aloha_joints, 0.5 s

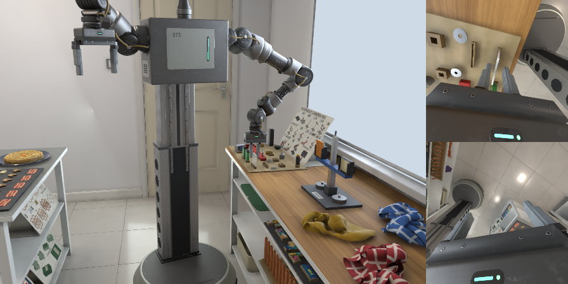R joints -28 138 27 110 -64 34 113, 460 -419 558, 0 0 -100, 48 -88 0, 110. L joints 16 68 -120 122 20 -51 -108, 40 383 75, 0 -1 -100, -24 -97 1, 25. Torso joints 929. Base. Camera 1603 -534 629, -89 38 -26, 40 92 0
[0.281, 1.193, -2.097, 2.129, 0.340, -0.894, -1.891, 0.23, -0.490, 2.405, 0.475, 1.922, -1.116, 0.597, 1.970, 1.00, 0.929, 0.000, 0.000, 0.000]

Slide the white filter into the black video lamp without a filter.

[0.280, 1.191, -2.097, 2.126, 0.341, -0.894, -1.890, 0.16, -0.491, 2.405, 0.475, 1.922, -1.116, 0.596, 1.970, 1.00, 0.929, 0.000, 0.000, 0.000]
